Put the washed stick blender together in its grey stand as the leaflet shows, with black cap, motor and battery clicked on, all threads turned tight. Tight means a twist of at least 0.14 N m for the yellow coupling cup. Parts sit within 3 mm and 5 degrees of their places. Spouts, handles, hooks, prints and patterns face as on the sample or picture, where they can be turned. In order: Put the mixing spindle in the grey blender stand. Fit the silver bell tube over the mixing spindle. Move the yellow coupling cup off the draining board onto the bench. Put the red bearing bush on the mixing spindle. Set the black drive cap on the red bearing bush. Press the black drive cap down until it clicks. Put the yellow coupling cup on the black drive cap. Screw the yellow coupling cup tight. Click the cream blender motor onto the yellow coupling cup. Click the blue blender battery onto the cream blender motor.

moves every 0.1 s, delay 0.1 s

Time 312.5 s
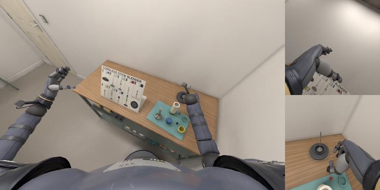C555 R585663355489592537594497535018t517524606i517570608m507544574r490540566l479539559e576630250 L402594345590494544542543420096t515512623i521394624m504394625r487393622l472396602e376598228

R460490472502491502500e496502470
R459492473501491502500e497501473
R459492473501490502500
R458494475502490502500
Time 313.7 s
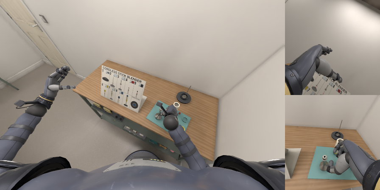C555 R538660329472589536578499563018t517524606i517570608m507544574r490540566l479539559e571630226 L402594345590494544542543420096t515512623i521394624m504394625r487393622l472396602e376598228

R500502501
hold
hold
hold
R499504501
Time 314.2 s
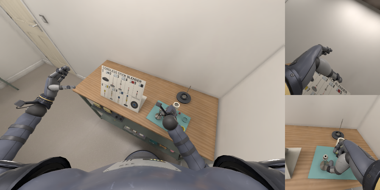C555 R537661329472589536578500563018t517524606i517570608m507544574r490540566l479539559e571631226 L402594345590494544542543420096t515512623i521394624m504394625r487393622l472396602e376598228

R498509503
R495516506
R493522509e502502512
R493522509500500501500e509501516
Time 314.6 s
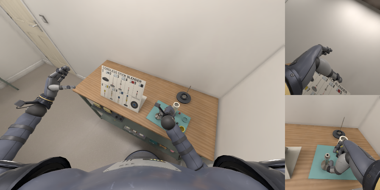C555 R535667331472589535578500563018t517524606i517570608m507544574r490540566l479539559e569631227 L402594345590494544542543420096t515512623i521394624m504394625r487393622l472396602e376598228

R495520508t500504500i500496500e504500512
R496514506t501505500i501495500e498501507
R497508503i501495500
R498503501i500495500
